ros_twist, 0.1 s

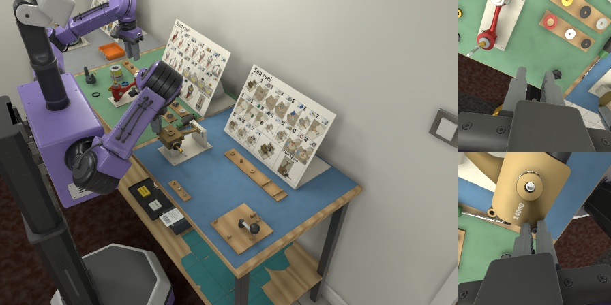R 357 92 114, 0 0 -100, -73 -68 0, 9. L 405 402 258, 0 0 -100, 42 -91 0, 24. Base. Camera -10 -1050 1043, 38 64 -67, 86 -51 0

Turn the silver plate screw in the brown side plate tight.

right_twist: {linear: {x: 0.000, y: 0.000, z: 0.000}, angular: {x: 0.00, y: 0.00, z: 0.00}}
right_gripper: {position: 0.023}
left_twist: {linear: {x: 0.000, y: 0.000, z: 0.000}, angular: {x: 0.00, y: 0.00, z: 0.00}}
left_gripper: {position: 0.024}
cmd_vel: {linear: {x: 0.000, y: 0.000}, angular: {z: 0.00}}
